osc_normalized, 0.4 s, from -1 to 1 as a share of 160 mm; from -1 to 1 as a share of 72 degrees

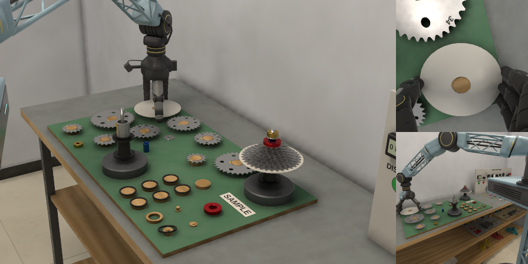R 584 728 36, 0 1 -100, 11 99 1, 139, tips 0 -83 177, 30 78 178, 0 79 178, -30 79 178. Camera 300 -976 740, 22 88 -42, 97 -24 1

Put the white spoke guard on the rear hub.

[-0.004, -0.008, 0.059, 0.000, 0.000, 0.000, -0.62, 0.000, 0.000, 0.000, 0.000, 0.000, 0.000, 0.000, 0.000, 0.000, 0.000, 0.000, 0.000]
